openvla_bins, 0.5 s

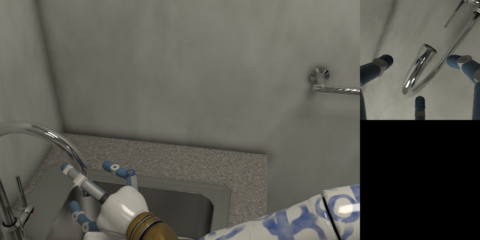R -172 111 758, -72 -41 57, -70 42 -58, 90, tips 0 -53 146, 46 27 147, -46 27 147. Camera 1696, -1 -81 -59

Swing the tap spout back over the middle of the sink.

175 141 71 128 128 128 162 128 128 128 128 128 128 128 128 128
